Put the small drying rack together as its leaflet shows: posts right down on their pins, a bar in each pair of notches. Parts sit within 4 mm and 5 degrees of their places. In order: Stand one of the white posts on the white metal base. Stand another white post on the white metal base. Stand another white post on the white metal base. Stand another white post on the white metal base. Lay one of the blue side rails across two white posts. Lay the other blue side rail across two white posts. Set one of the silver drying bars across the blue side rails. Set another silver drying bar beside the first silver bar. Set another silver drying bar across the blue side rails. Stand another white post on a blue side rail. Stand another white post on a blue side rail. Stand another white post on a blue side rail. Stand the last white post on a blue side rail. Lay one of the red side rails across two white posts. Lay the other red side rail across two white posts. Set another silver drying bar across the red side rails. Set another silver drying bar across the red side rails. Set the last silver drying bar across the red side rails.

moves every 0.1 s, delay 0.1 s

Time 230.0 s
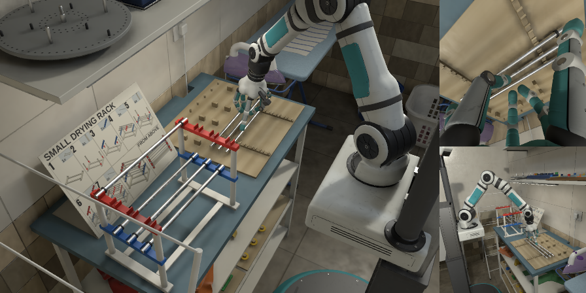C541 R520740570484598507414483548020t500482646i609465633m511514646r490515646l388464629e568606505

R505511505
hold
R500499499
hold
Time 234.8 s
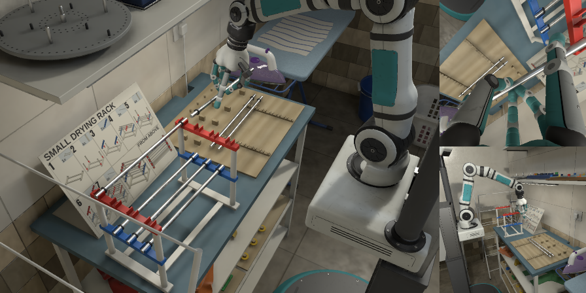C541 R496684526479598498417483554008t500488646i594470644m506510646r493510646l411471645e583587467

R479473460
R478477459501500499500
R477481458501501499500
R475487457501501499500
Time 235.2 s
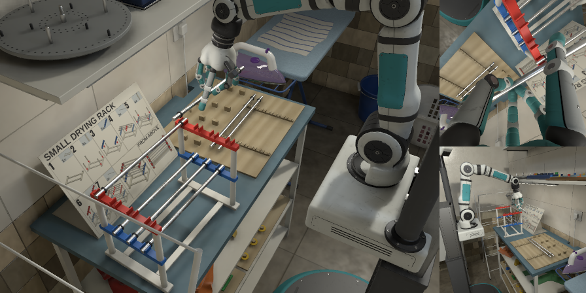C541 R485674508480598501418483554008t500488646i594470644m506510646r493510646l411471645e585587462

R476493455502500499500
R475498455502500499500
R476503455501500499500m494485490r506486491
R476508456501501499500
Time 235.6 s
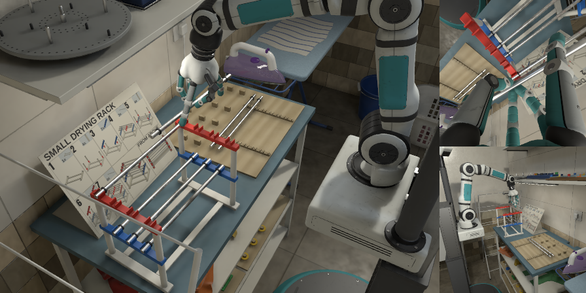C541 R474673488482598504418483554008t500488646i594470644m506510646r493510646l411471645e581587460

R477513457502501499500
R477516458502500500500
R477519459501500500500
R479519461501500499500
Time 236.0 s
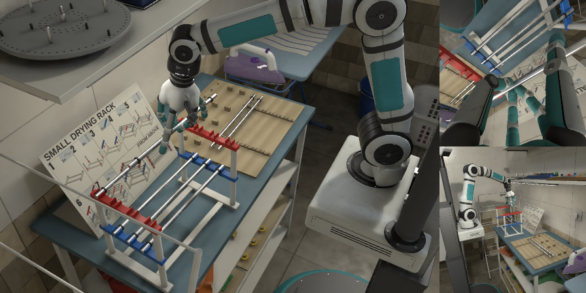C541 R463681469484598507418483555008t500488646i594470644m506509646r493509646l411471645e570590458

R482518465501500499500
R486516473501500500500
R491513482501500500500
R497507492
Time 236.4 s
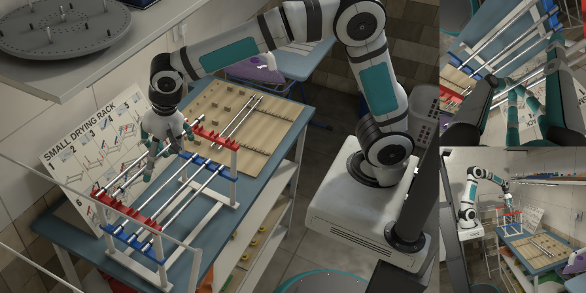C541 R456688457486599510418483554008t500488646i594470644m506509646r493509646l411471645e561593454

hold
hold
hold
R501499500
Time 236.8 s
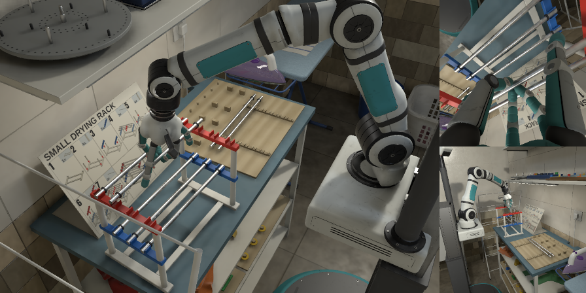C541 R455689456486599510418483554008t500488646i594470644m506509646r493509646l411471645e561594454

R501500501
R501502503
R502504504
R502505502
R502506501
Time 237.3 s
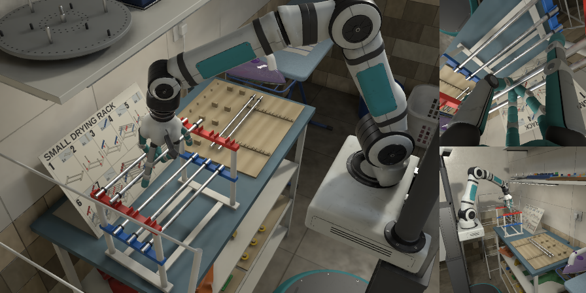C541 R455691457486599509418483554008t500488646i594470644m506509646r493509646l411471645e560594455

R501507500
R501507500
R502507500
R502504501t500518488m495485491
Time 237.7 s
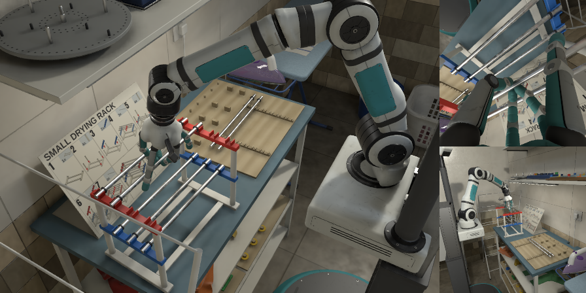C541 R455694457486599510418483554008t500488646i594470644m506509646r493509646l411471645e559594454

R502501501
hold
hold
Rt500509495i503499498m498492496r503493496
R502500500t500500501i501500500m500499500r500499500
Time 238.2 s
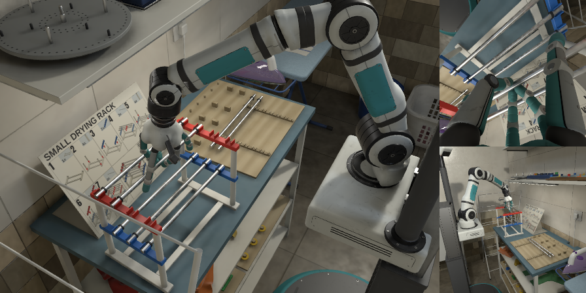C541 R455695457486598510418483554008t500488646i594470644m506510646r493510646l411471645e559594454

Rt500499500m500501500r500501500
Rm500501500r499501500
Rt500500499m501500500
Rt500499499m501501499r499500499l498500499
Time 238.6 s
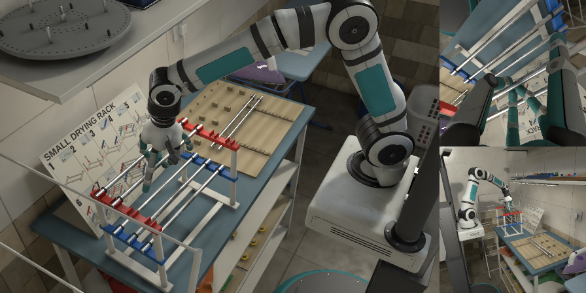C541 R455695457486599510418483554012t500486646i595470643m507512647r492512646l411471645e559594454

Rt500497499i504498497m503503499r498502499l494498497
R502497500t500496499m503503499
R503491500t500498500r498502500
R505485503i501500499l497499499
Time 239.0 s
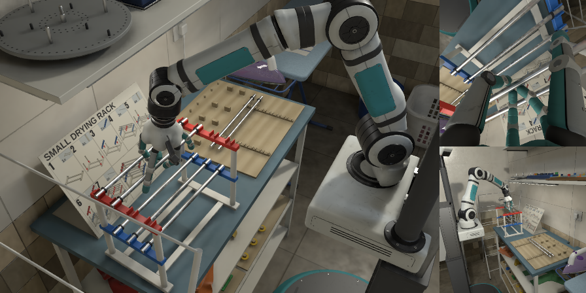C541 R456694457486599510418483554018t500482645i598468641m510514645r491513645l406469642e560594454

R512482517499500501500t500500501i508498494m500500501r499501501l491497494
R519483532498500501500i511497492m500500501l487496491
R524485542498500500500i512496491l486496490
R525488546498499500500i508497493l489497492
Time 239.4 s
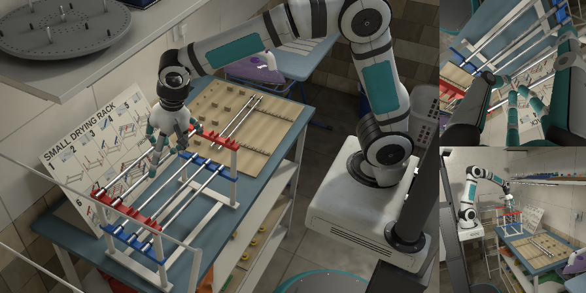C541 R462687469485599507418483555020t500482646i608465634m510515646r490514646l395466635e568591458

R525490547i505498496
R525492547499499500500l497499497
R525495547498499500500i503499497l498499498
R526498548
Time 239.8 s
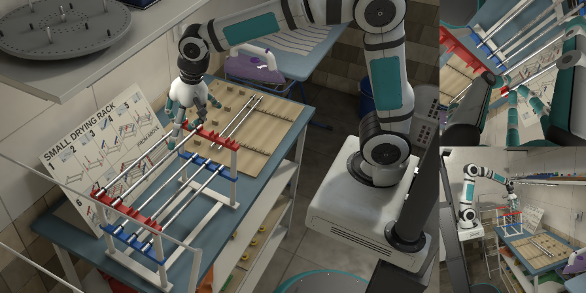C541 R473684489484599504417484554020t500482646i612464630m510515646r490515646l388464630e576588462

R526503548
R525506548500499500500
R524510547
R523514546
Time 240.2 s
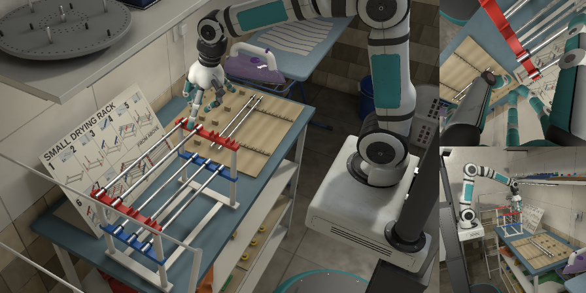C541 R484686510484599503416485553020t500482646i613463629m510515646r490515646l387463629e579588465

R522518544
R522521542501499500500
R522524542
R521526541501499500500
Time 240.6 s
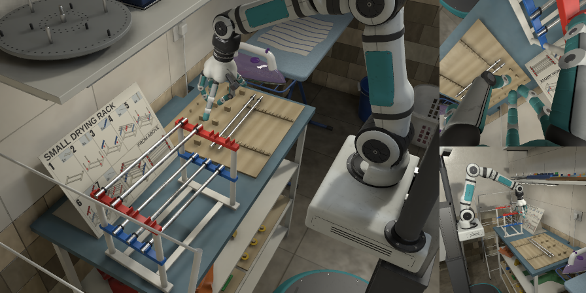C541 R493696529484599503416485552020t500482646i613463629m510515646r490515646l387463629e576590472

R520528540
R520530539502500500500
R520532538502500500500
R519533536502499500500
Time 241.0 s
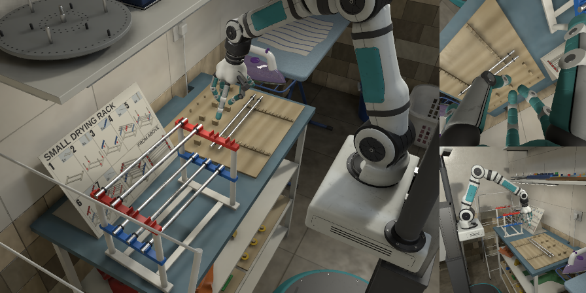C541 R501710546484599504415484551020t500482646i613463629m510515646r490515646l387463629e572594482

R517535535502499499500
R517536534
R517537533502500500500
R516537532503499500500
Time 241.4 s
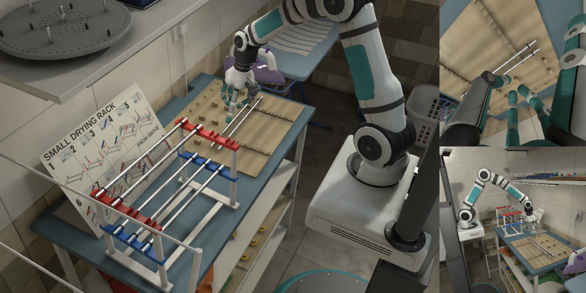C541 R509726562484599505415484550020t500482646i613463629m510515646r490515646l387463629e567601495

R515537530
R513534527502500500500
R510528520502500500500
R507521512
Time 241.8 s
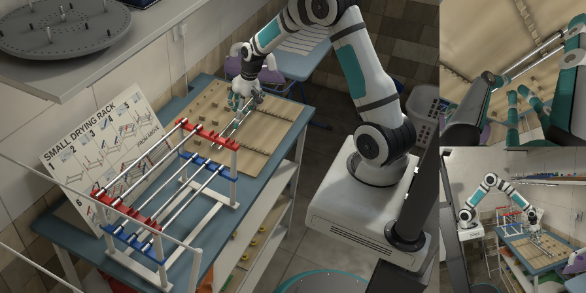C541 R514741574485599507414483548020t500482646i613463629m510515646r490515646l387463629e564610507

R504511506
hold
hold
hold
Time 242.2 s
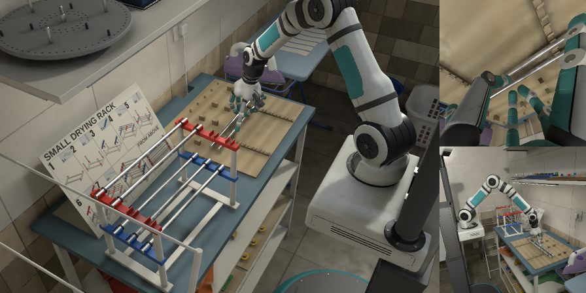C541 R515744576485599508414483548020t500482646i613463629m510515646r490515646l387463629e564611509

R501507500
R501515501501499500500
R501518501
R500516500
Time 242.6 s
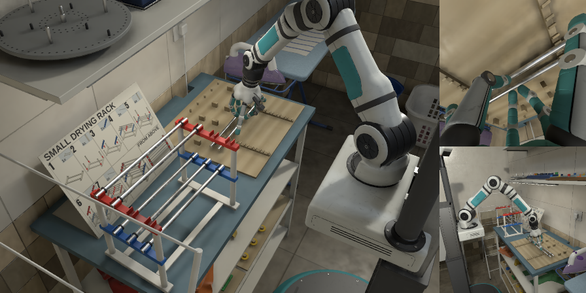C541 R515750576485598509414483547020t500482646i613463629m510515646r490515646l387463629e562614511

R501514499
R501511499t500501500m499499500r500499500
R501506499t500504500m497496500r502497500
R500502500
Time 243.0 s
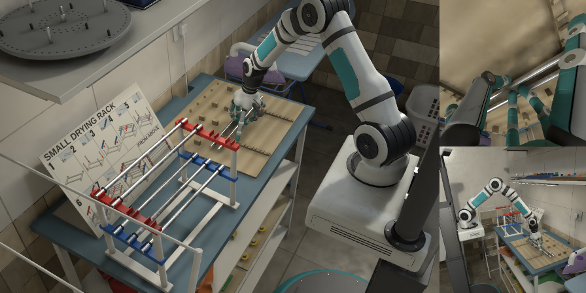C541 R515755576485598509414483547018t500483646i613463629m510514647r490514646l387463629e561617513

Rt500505500m497496500r503497500
Rt500505500m497495500r503496500
Rt500499500m500499500
R501499499t500502499m499498498r500499499
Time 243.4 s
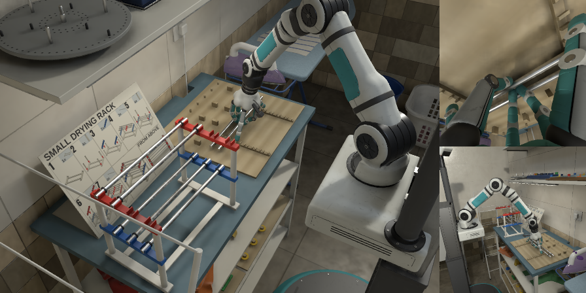C541 R515755576485598509414482547011t500486647i613463629m507511648r492511647l387463629e561617513

Rt500509495i497501502m495493495r504494496l503501503
Rt500516490i494502505m492487491r507490492l506502505
R501498499t500520488i494502505m490484489r510486490l506502505
R501492499t500518488i494502505l506502505
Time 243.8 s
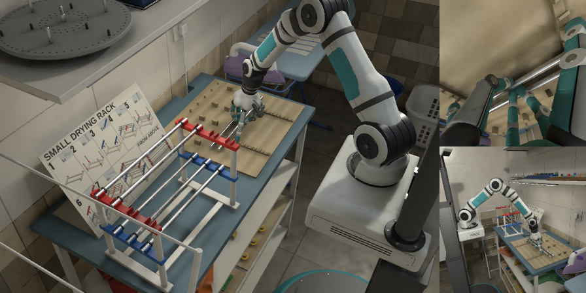C541 R515755576485598509414482547009t500488646i608465633m506511646r493511646l392465633e561617513

R500485499i494502505l506502505
R499475494499500500500i494502505l506502505
R497468487498501500500i494502504l506502504
R494460480498501500500i494502504l506502504
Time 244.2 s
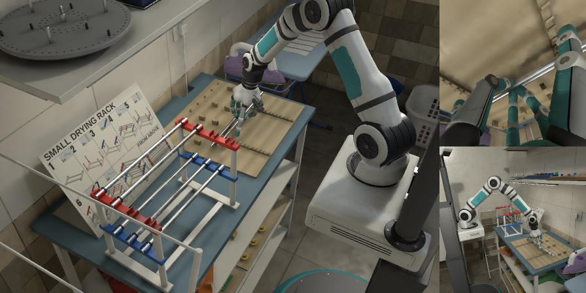C541 R514745573485599508414483548008t500488646i602467638m506510646r493510646l398467638e563611508

R492456475497500501500i494502504r508487491l506502504
R492455472496500501500i493502504l507502504
R492455472495501501500i493502504l506502504
R491455472495501500500
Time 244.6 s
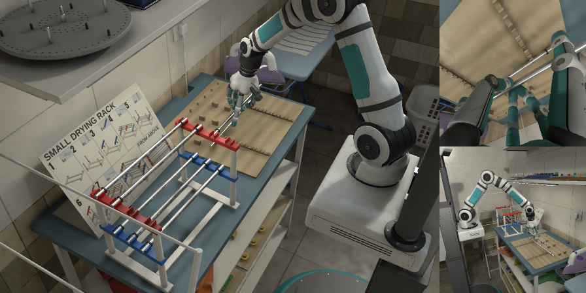C541 R510726562483599503415484550008t500488646i594469643m506510646r493510646l406469643e568601496

R491456472496501500500i496502502l504501502
R491457471496501501500i497501501l501500500
R490457469496500501500
R489458468496500500500l501500500
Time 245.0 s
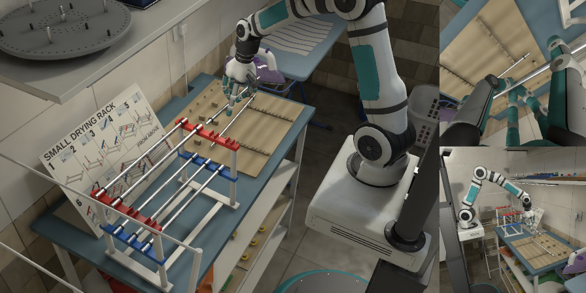C541 R506707549483598498415486551008t500488646i590471645m506510646r493510646l408470644e574593483

R489460466
R489463465497501499500l503501501
R488465464
R486467463498500499500
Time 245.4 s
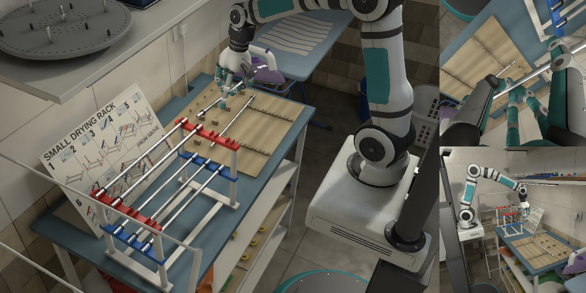C541 R500691533484599495416489553008t500488646i589471645m506510646r493510646l411471645e579589473

R486468461498500499500
R485471459499501498500
R485474457m492484489r507486490
R484478455500500498500
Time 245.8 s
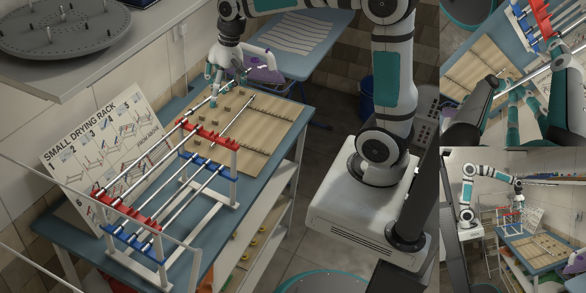C541 R493678515486599494416491554008t500488646i589471645m506510646r493510646l411471645e583587465

R483482454500500497500
R482488452500501497500
R482493452500501498500
R482498452500500498500
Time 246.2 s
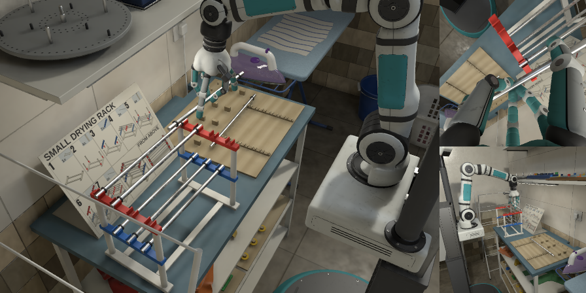C541 R485673494491599496416495555008t500488646i589471645m506510646r493510646l411471645e583587461

R482503452501500497500
R482509452501500497500
R482513453500500498500
R483516455500500498500
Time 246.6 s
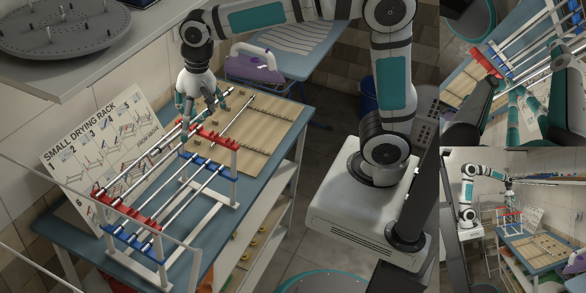C541 R476677473495600498416497555008t500488646i589471645m506510646r493510645l411471645e577588459

R484518456501501498500
R484518458501501498500
R486518462500500498500
R490516471500500499500
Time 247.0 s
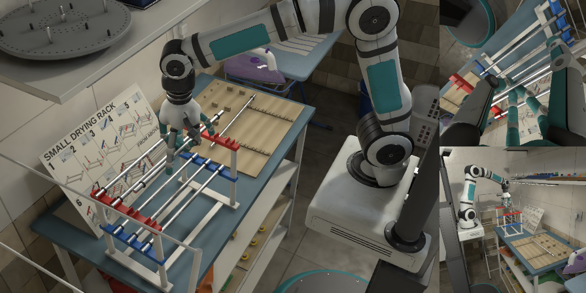C541 R468685454499600500417500555008t500488646i589471645m506510646r493510645l411471645e566591456

R494513480500500499500
R498507490
hold
hold
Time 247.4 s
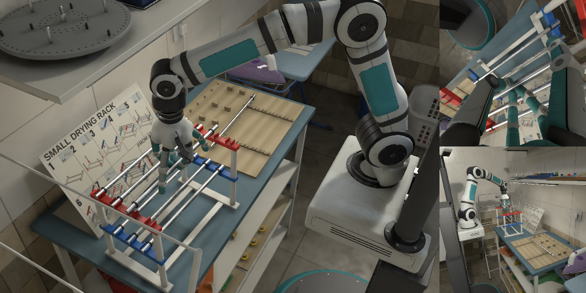C541 R466689449501600500417500555008t500488646i589471645m506510646r493510645l411471645e563593454

hold
hold
Rm493484490r507486491
R501499501
R501499502
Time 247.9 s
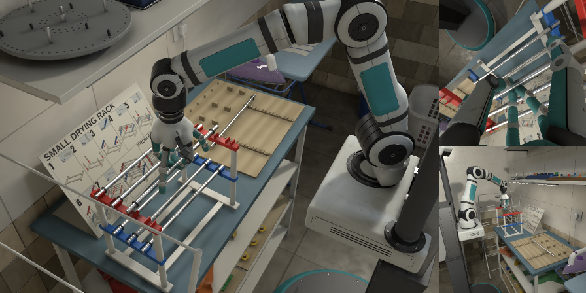C541 R466689449500600500417500555008t500488646i589471645m507510646r493510646l411471645e563593454

hold
R502499501
hold
hold
R502501501
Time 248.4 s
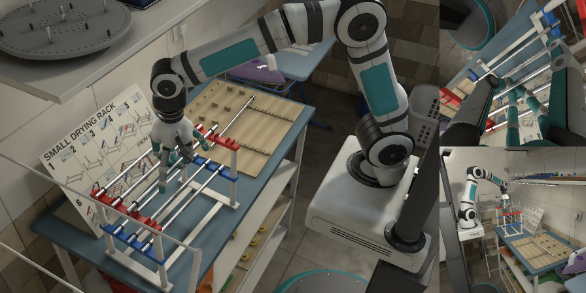C541 R466689449500600500417500555008t500488646i589471645m507510646r493510646l411471645e563593454

R502504502
R502505502
R502505501
R502506501
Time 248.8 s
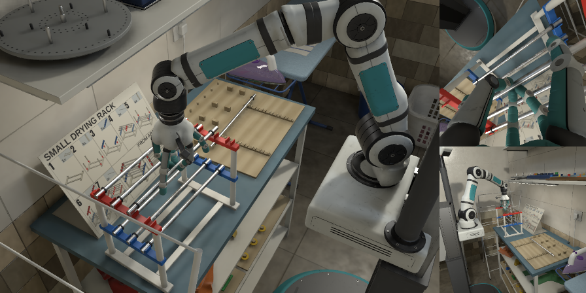C541 R467692450500600500417500555008t500488646i589471645m507510646r493510646l411471645e562593454

R502507501
R502507500
R502506500
hold
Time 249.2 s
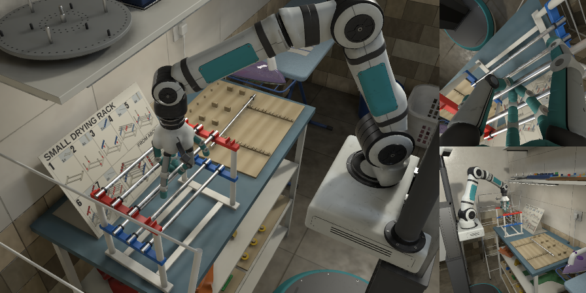C541 R467695450500600500417500555008t500488646i589471645m507510646r493510646l411471645e561593454

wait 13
Rt501518489m494483490r506486491
hold
hold
Rt500509495m497491495r503493496
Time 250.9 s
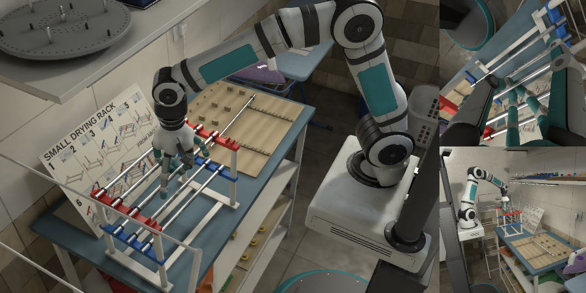C541 R467695450500600500417500555008t500488646i589471645m507510646r493510646l411471645e561593454

Rt500500499m500501500r501500500
R502499500t500500499r500501500
Rt500500499m500501500r499501500
Rt500499500m501500500
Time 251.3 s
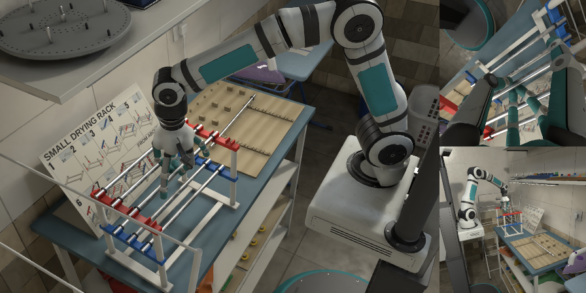C541 R467695450500600500417500555012t500486646i589471645m507512647r493512646l411471645e561593454

Rm501500499r499500499
Rt500497500m503502499r498502499
R501497501t500497499
R502491502t500498500m503503500r498503500
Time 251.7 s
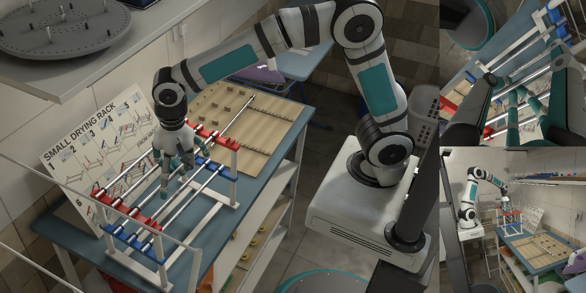C541 R467695450500600500417500555016t500484646i589471645m509513646r491513645l411471645e561593454

R503485505i503499499m501502500r499501500l497499499
R508483519500500501500i512496493r499500501l488496493
R514484535500499502500t500499500i513496492r499500501l487496492
R518486545499499502500t500499500i513496492l487496492
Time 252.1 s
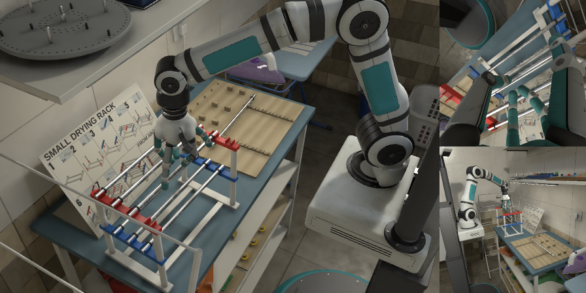C541 R469688458499600500416499555019t500483646i598468640m510515646r490514646l403468641e567591456

R519488549i511496492l489497492
R518491551500500502500i509497493l491497494
R519493551500499502500i507498494l492498494
R519495551500499502500i505498496l494498495
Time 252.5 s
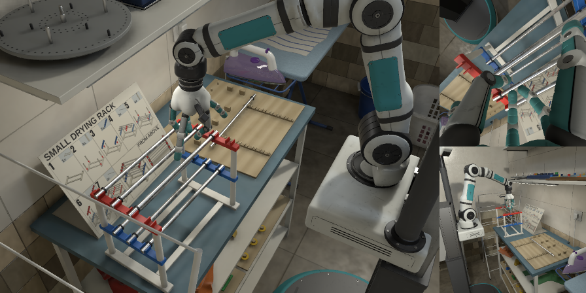C541 R477684480496600498416498554020t500482646i609464632m510515646r489514646l390464632e574589461

R519499552
R518503552501500501500
R518507551501499502500l497499497
R518510550
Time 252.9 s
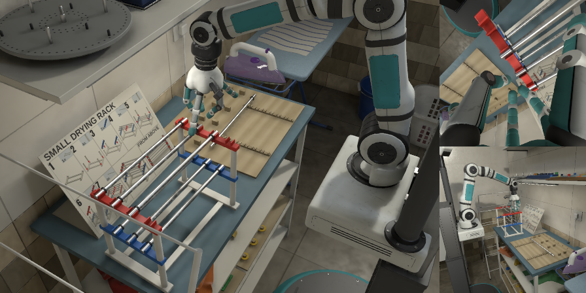C541 R485686502493600498415495553020t500482646i613463629m510515646r489514646l389464631e577589465

R517513550501500501500
R516517549501500502500
R515520547502499502500
R515522545
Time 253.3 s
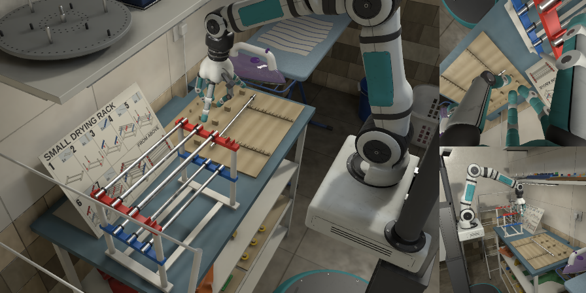C541 R491693524491600498415493552020t500482646i612463629m510515646r489514646l388464630e574590472

R515525544502500501500
R515528544503500502500
R514530543503499502500
R513531541503499502500
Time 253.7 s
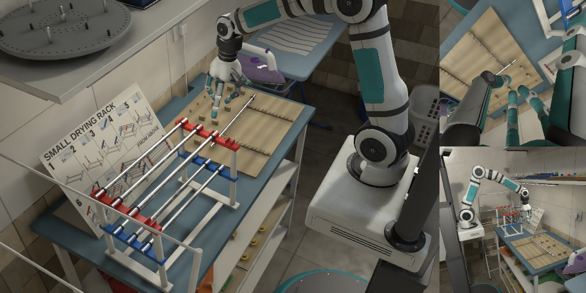C541 R497706543489599501415490551020t500482646i612463629m510515646r489514646l388464630e570594482

R512533540
R512535538503499501500
R512537537503499501500
R512538536503500502500
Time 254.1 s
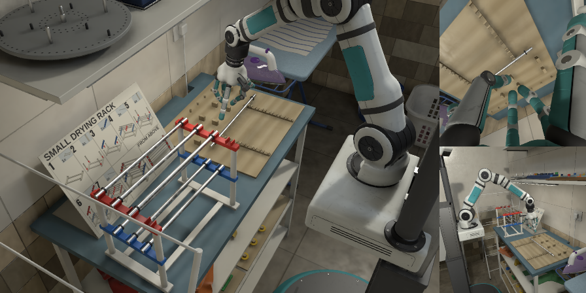C541 R502721560487599503414487550020t500482646i612463629m510515646r489514646l388464630e565601494

R512538536503500502500
R511537533503499501500
R509534529503499501500
R507529522
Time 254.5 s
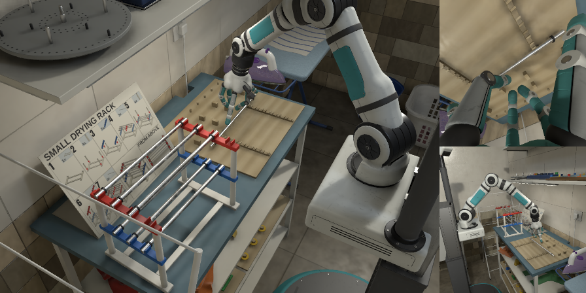C541 R507738575485599507414484548020t500482646i612463629m510515646r489514646l388464630e561611507

R505522514502500501500
R502511506
R501502501
hold
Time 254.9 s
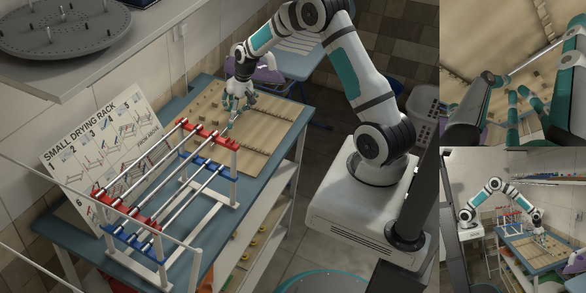C541 R508744580485598508414483548020t500482646i612463629m510515646r489514646l388464630e561615511

hold
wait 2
R500499498
hold
hold
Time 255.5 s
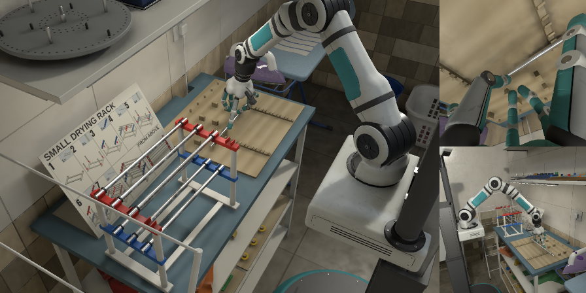C541 R508744579485598508414483548020t500482646i612463629m510515646r489514646l388464630e560615511

hold
R501506500
R501514501
R501518501
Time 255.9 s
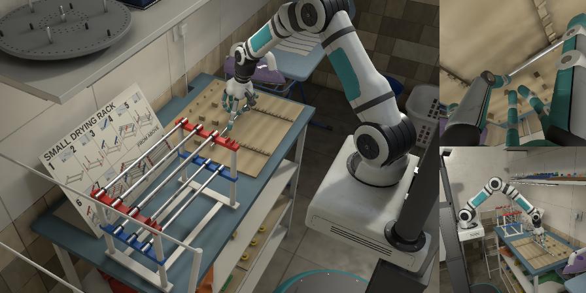C541 R508748579485598508414483548020t500482646i612463629m510515646r489514646l388464630e560617512

R501517500
R501514499
R501510499t500501500m500499500r501499500l499500499
R501506499t500504500m498497500r503496500
